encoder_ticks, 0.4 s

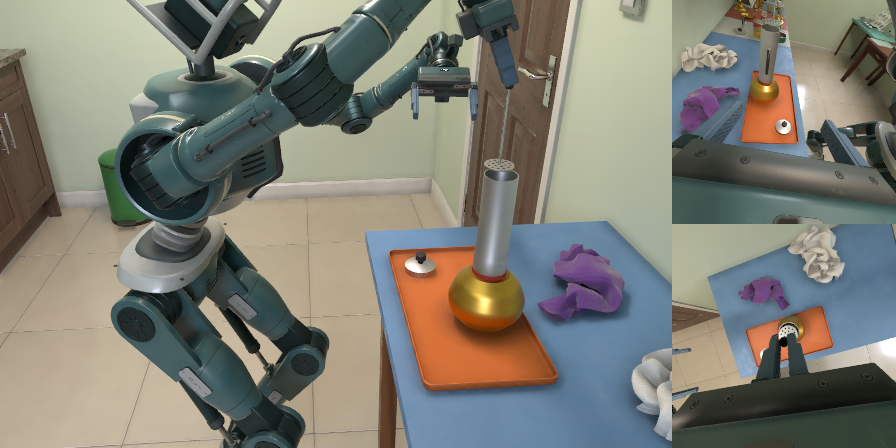R joints 122 15 -79 56 -87 104 34, 562 -98 455, 38 7 -92, 17 -99 0, 12. L joints 53 49 -18 96 -64 89 -41, 468 201 300, 9 -89 -45, -99 -11 1, 110. Torso joints 320. Base. Camera 483 -1000 672, -18 86 -47, 98 20 -2
3439,2216,1152,2679,1062,3233,2430,12,2651,2603,1841,3145,1320,3059,1581,110,320,0,0,2048

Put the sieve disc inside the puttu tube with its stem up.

3428,2220,1149,2688,1058,3223,2431,0,2651,2603,1841,3146,1320,3059,1581,110,320,0,0,2048
